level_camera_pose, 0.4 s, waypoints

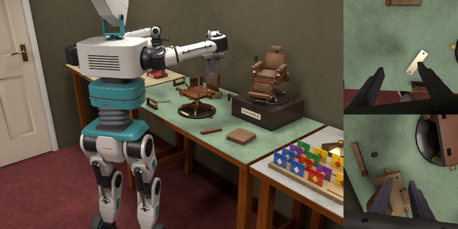R 229 602 1941, -1 100 0, -98 -1 -21, 36. L -105 576 2007, 0 100 0, 73 0 -68, 76. Base. Camera 753, -1 40 92, 100 4 0
R557651735499600500402499479036 L474644752500600500573500432076 B500500500

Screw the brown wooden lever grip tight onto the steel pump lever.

R583674730500600500402500479036
